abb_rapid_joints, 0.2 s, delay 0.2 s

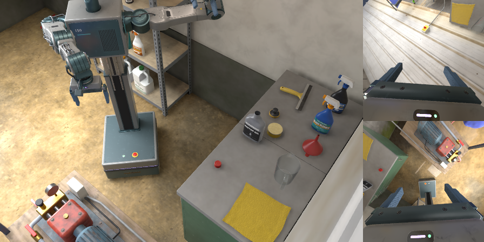R joints 113 -22 4 9 -116 24, 721 50 1522, 0 0 -100, 0 -100 0, 110. L joints 65 94 113 85 -84 -117, 405 551 1694, 95 10 -30, -27 78 -57, 110. Torso joints 926. Camera 1651 363 2540, -61 3 -79, 9 100 -3
T_ROB_R: MoveAbsJ [113.3,-21.8,4.2,9.4,-115.7,24.2], vmax, fine, tool0;
T_ROB_R: g_MoveTo 110.0;
T_ROB_L: MoveAbsJ [65.2,94.1,113.4,85.4,-84.2,-117.4], vmax, fine, tool0;
T_ROB_L: g_MoveTo 110.0;
Set_torso [926.1];

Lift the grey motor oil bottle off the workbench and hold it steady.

T_ROB_R: MoveAbsJ [112.4,-21.8,6.0,9.1,-116.6,24.4], vmax, fine, tool0;
T_ROB_L: MoveAbsJ [53.0,89.1,111.4,67.9,-80.4,-90.8], vmax, fine, tool0;
